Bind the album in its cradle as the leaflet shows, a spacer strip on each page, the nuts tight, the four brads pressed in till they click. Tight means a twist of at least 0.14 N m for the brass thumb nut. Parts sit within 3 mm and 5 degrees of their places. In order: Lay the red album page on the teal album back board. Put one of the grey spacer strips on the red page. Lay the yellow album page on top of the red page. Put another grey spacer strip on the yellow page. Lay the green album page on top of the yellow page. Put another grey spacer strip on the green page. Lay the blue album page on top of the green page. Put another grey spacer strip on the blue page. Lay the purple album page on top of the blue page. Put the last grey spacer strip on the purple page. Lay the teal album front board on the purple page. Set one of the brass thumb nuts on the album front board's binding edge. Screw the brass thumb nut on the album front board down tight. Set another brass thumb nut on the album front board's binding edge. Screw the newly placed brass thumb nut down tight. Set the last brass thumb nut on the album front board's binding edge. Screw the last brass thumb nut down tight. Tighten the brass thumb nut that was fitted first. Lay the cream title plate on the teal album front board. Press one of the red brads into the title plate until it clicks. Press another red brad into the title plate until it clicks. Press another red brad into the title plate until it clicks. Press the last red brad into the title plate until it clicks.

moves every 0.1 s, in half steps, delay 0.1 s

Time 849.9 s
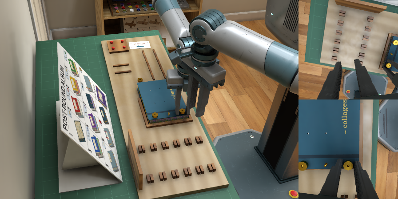C541 R538716478500600500600500508027e520631560 L539671432500600500446500584029e610610385

hold
R502498503500500500473
hold
hold
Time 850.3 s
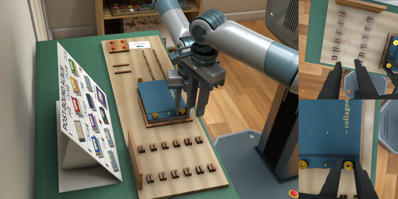C541 R538716478500600500600500509019e520631560 L539671432500600500446500584029e610610385

hold
R502498503499502498500
R502498503499534498500
R502498503500580500500
R502498503500622500500
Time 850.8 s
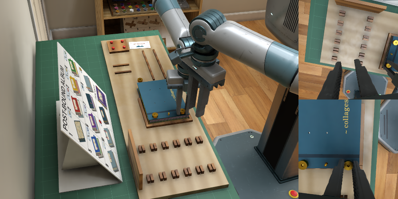C541 R538716478500600500600500501019e520631560 L539671432500600500446500584029e610610385

R502498503500644500500
R502498503500652500500
R501498502500654500500
R501498502500656500500
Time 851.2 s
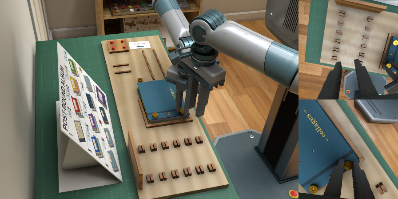C541 R538716479500600500573500431019e520633560 L539671432500600500446500584029e610610385

R501498502500656500500
R501498502500656500500e501510502
R501498502500656500500
R503498501500658500500
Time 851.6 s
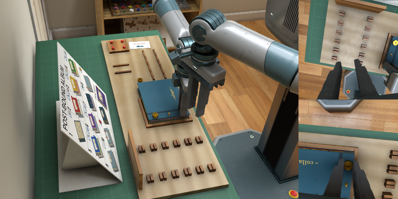C541 R537716479500600500496500400019e520635561 L539671432500600500446500584029e610610385

R503498501500658500500
R503498501498658501500
R502498499498656501500
R502498499498656501500
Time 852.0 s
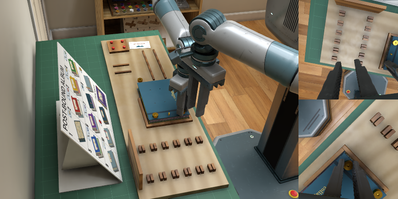C541 R538716479500600501422501438019e520637561 L539671432500600500446500584029e610610385

R502498499498656501500
R502498499498656501500
R500498500498656501500
R500498500498656501500
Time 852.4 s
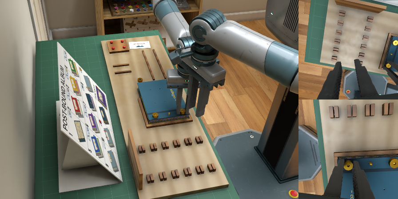C541 R538716479500600501402500518019e521641562 L540671432500600500446500584029e610610385

R499498498498656501500
R499498498498658501500
R500498500498658501500
R500498500499658503500
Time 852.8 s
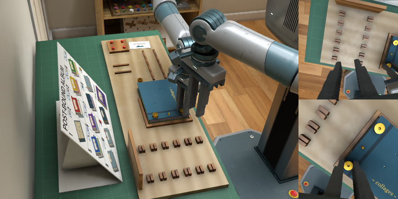C541 R538716479501600500449500586019e522645562 L540671432500600500446500584029e610610385

R500498500501656502500
R500498500500656500500
R500498500500656500500
R501498502500656500500
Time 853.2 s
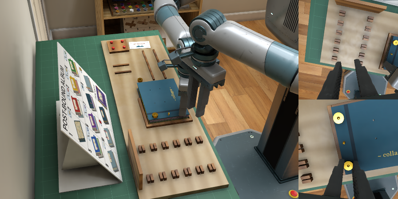C541 R538716479500600500532500595019e523650562 L540671432500600500446500584029e610610385

R499498503500634500500
R499498503500590500500
R499498503500546500510
R501498502500518500508
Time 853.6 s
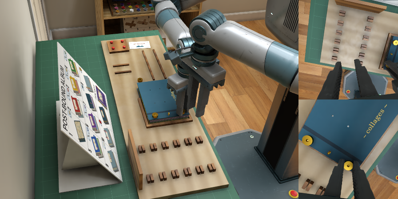C541 R538716478500600500584500554019e524654562 L539671432500600500446500584029e610610385

hold
R502498503500502500500
R502498503500480500500
R502498503500434500500
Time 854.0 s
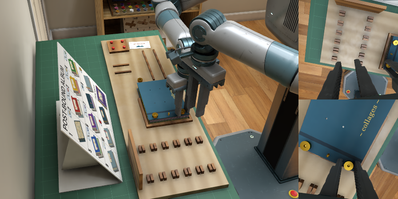C541 R538716478500600500586500550027e524654562 L539671432500600500446500584029e610610385

R501498502500390500500
R501498502498362501500
R499498503498350501500
R502498503500346500500
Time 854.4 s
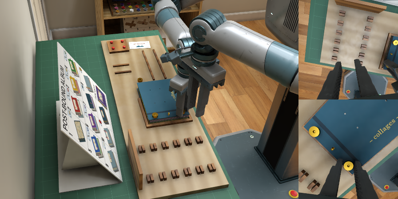C541 R538716478500600500546500589027e523650562 L539671432500600500446500584029e610610385

R502498503500344500500
R501496502500344500500
R501498502500344500500
R501496502500344500500
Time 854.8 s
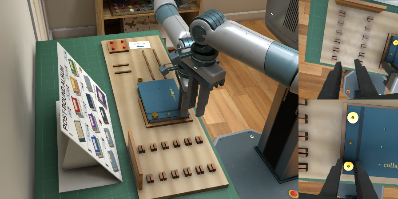C541 R538716478500600500463500593027e522645562 L539671432500600500446500584029e610610385

R502498503500344500500
R502498503499342498500
R499498503499342498500
R501498502499344498500
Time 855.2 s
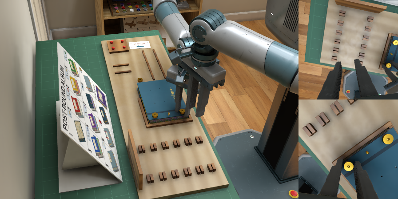C541 R538716479500600500406500533027e521641562 L539671432500600500446500584029e610610385

R501498502500344500500
R501498502500344500500
R502498503500344500500
R502498503500344500500
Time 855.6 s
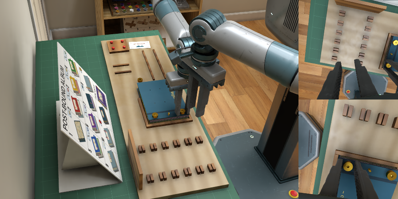C541 R538716478500600500413500450027e520638561 L539671432500600500446500584029e610610385

R502498503500344500500
R501496502500344500500
R501498502500344500500
R501498504500344500500
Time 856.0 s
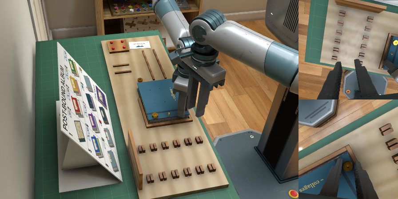C541 R538716478500600500481500402027e520635561 L539671432500600500446500584029e610610385

R502498503500344500500
R501496502500344500500
R501498502500342500500
R501498502500342500500
